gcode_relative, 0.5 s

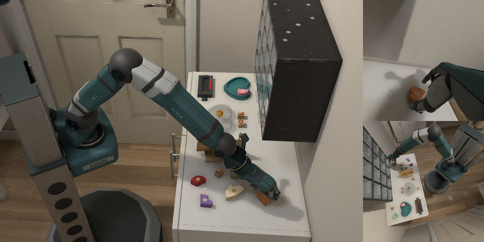R 490 -492 843, 26 3 -96, 37 -93 8, 36, tips 15 11 125, 15 81 125, 6 43 73. Base. Camera -44 -1013 1855, 31 65 -70, 89 -45 -2

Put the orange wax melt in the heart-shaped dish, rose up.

G91 G1 X-1.6 Y-0.5 Z0.2 A1.3 B1.4 C0.1 S36.1
